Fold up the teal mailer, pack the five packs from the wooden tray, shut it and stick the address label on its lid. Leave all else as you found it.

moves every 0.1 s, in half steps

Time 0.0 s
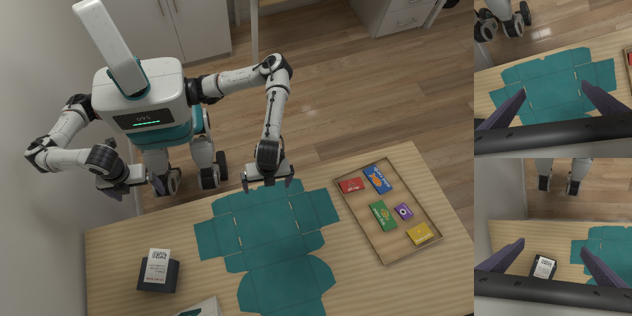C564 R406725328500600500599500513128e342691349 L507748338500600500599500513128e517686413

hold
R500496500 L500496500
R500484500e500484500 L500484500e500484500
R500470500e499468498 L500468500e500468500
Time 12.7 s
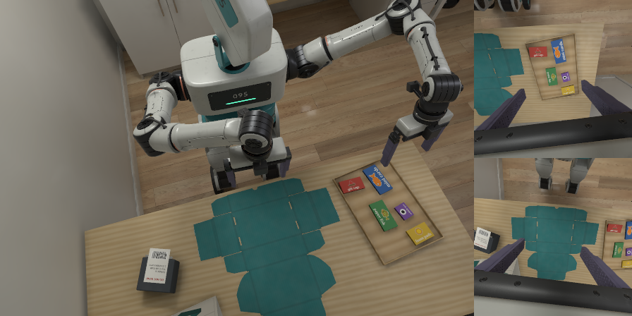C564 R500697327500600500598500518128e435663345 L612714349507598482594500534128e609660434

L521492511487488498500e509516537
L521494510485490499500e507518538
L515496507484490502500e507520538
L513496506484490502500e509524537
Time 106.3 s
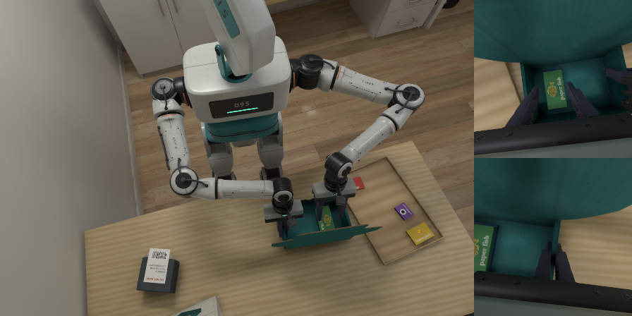C564 R521787306505594467401500487008e444715333 L563770318504594466401500490063e616701390

L516444522500524500500
L523476528500530500500
L526496529501534502500
L526502529501536502500
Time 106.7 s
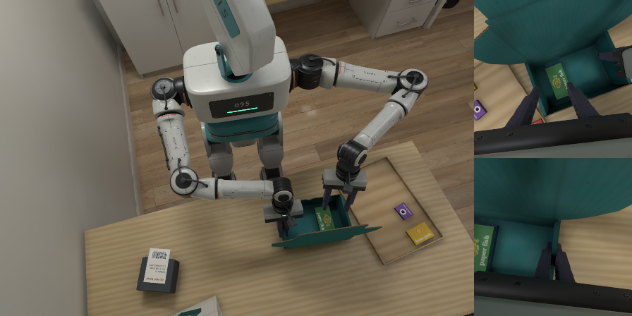C564 R521787306505594467401500487008e444715333 L567765323497594465400500510063e621699401

L526502529500536500500
L526502529502536499500
L526502531502536499500
L526502529500536500500
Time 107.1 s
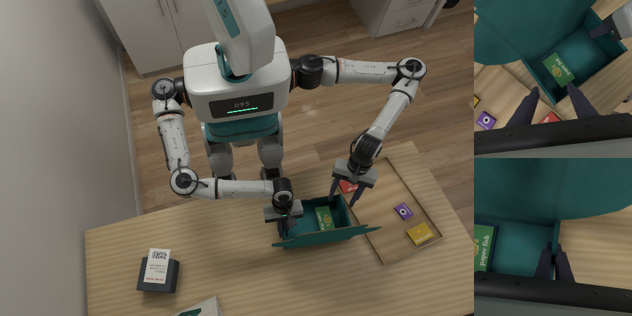C564 R521787306505594467401500487008e444715333 L573766331486594468408500540063e623700414

L526500529500538500500
L526500529500538500500
L526502529500536500500
L526502529502536499500
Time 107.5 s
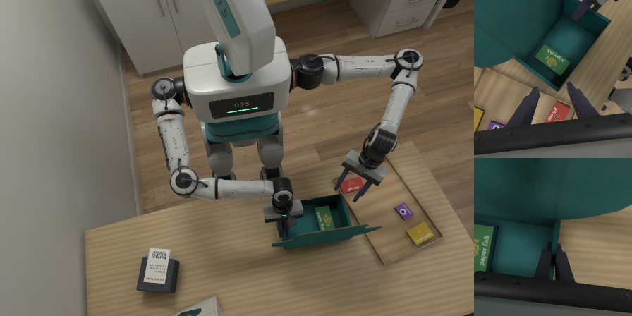C564 R521787306505594467401500487008e444715333 L578766337478594473423500563063e624700423

L526502531502536499500
L526502531500536500500
L526502531500536500500
L526502531500536500500
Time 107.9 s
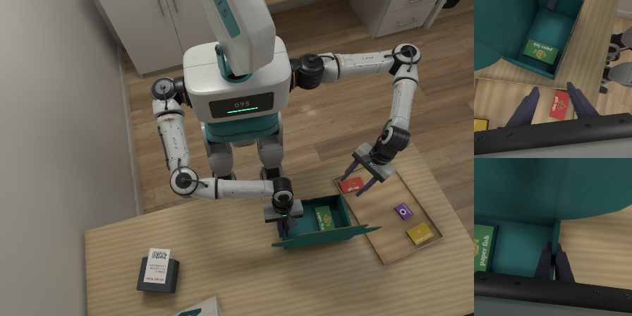C564 R521787306505594467401500487008e444715333 L583766343472594479440500580063e623700429

L526510531500536500500
L526526531501536497500
L528542530501536497500
L526556531500536500500
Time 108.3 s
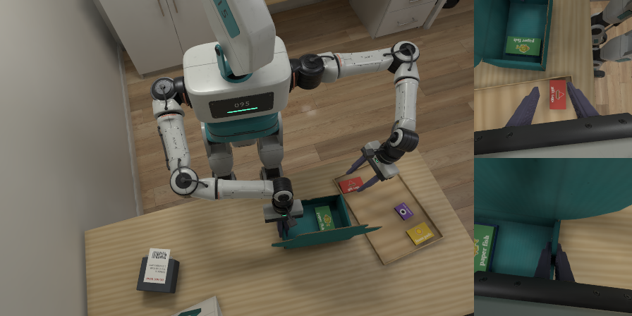C564 R521787306505594467401501487008e444715333 L590772351468594489467500594063e623701432

L520550525500528500500
L510524511500514500500
hold
hold
hold
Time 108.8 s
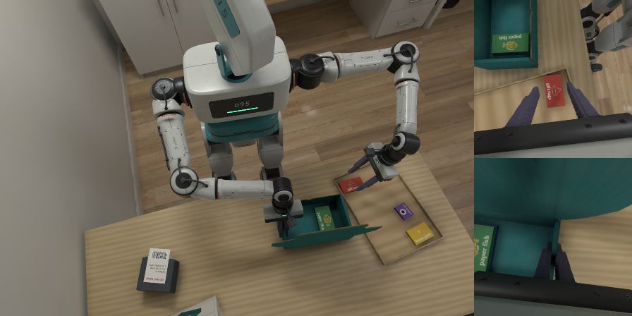C564 R521787306505594467401500487008e444715333 L592777353466594492476500597063e623701432

L501528497
L503554497
L502554499
L500540500500502500500
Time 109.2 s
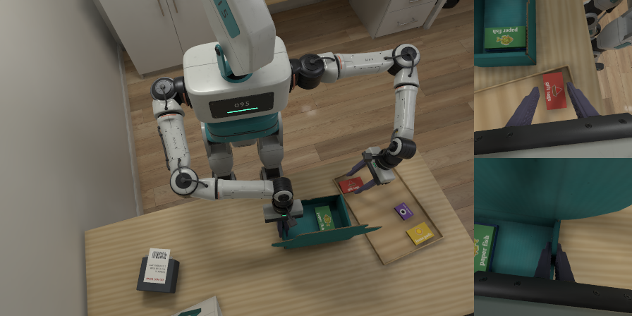C564 R521787306505594467401500487008e444715333 L592786353466594492476500597063e623701430

L500530500
L500526500
L502516499
hold
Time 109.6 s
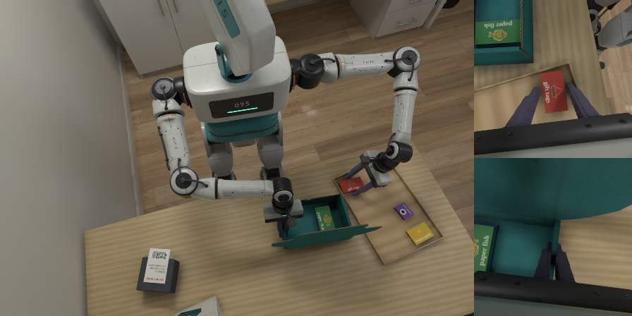C564 R521787306505594467401500487008e444715333 L592791353466594492477500597063e623702428

hold
hold
L500500500499500498460
L500500500500500500460
L500500500500500500460
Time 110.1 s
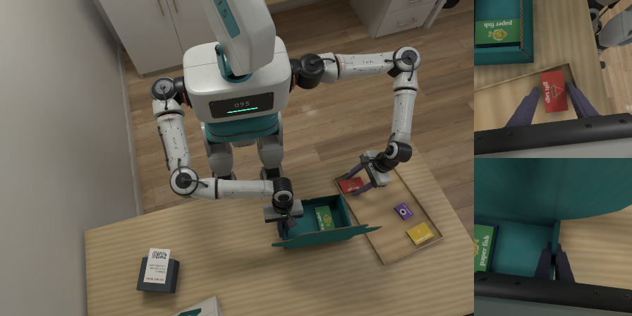C564 R521787306505594467401500487008e444715333 L592791353467594492477500597063e623702428

hold
L500500500500500500460
L500500500500500500490
L500500500500500500490
L500500500500500500490
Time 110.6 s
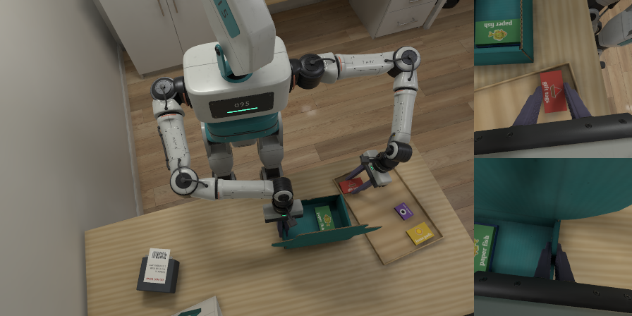C564 R521787306505594467401500487008e444715333 L592791353467594492477500597048e623702428

hold
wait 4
L499458498
L496414495
L484400487
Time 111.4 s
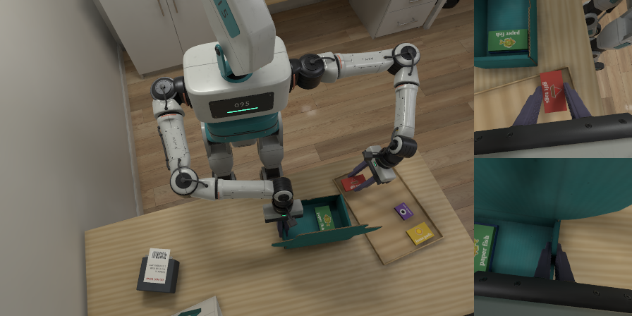C564 R521787306505594467401500487008e444715333 L591779352467594491477501597048e623701431

L470408477503502501500
L453430458503504501500
L437456444500506500500
Re500502500 L427478435500508500500e496490414
